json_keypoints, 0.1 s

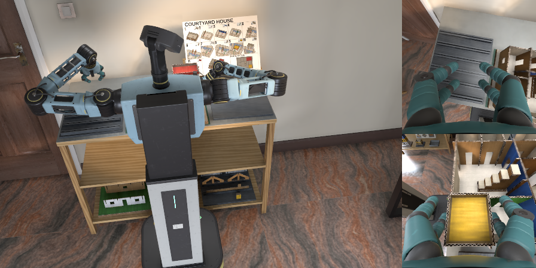R 361 -136 138, 0 71 -71, 100 -1 0, 106, tips 19 -61 131, 19 61 131, -19 48 134, -19 -48 134. L 450 338 261, 52 9 -85, 18 -98 0, 35, tips 19 26 131, 19 -26 131, -19 -26 131, -19 26 131. Base. Camera -1292 -37 1307, 76 -6 -65, -12 -99 -4
{"right": {"points": [360.7, -221.0, 222.4, 297.7, -135.6, 138.0, 423.9, -136.2, 137.4], "thumb": [18.6, -61.3, 131.2], "index": [18.6, 61.1, 131.0], "middle": [-18.6, 48.1, 134.0], "ring": [-18.6, -47.6, 133.9]}, "left": {"points": [387.5, 327.1, 362.7, 454.8, 310.9, 260.9, 445.1, 365.4, 260.9], "thumb": [18.5, 25.6, 131.1], "index": [18.6, -26.0, 130.8], "middle": [-18.6, -25.8, 130.8], "ring": [-18.6, 26.2, 130.7]}, "base": [0.0, 0.0, 0.000]}

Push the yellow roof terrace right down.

{"right": {"points": [360.1, -220.9, 220.6, 297.2, -135.6, 136.1, 423.2, -136.2, 135.6], "thumb": [18.6, -60.6, 131.2], "index": [18.6, 61.5, 131.4], "middle": [-18.6, 46.2, 134.0], "ring": [-18.6, -45.5, 133.9]}, "left": {"points": [387.5, 327.0, 362.7, 454.9, 310.7, 260.8, 445.1, 365.6, 260.9], "thumb": [18.5, 26.2, 131.1], "index": [18.6, -26.3, 130.8], "middle": [-18.6, -26.1, 130.8], "ring": [-18.6, 26.4, 130.7]}, "base": [-0.1, 0.1, 0.000]}
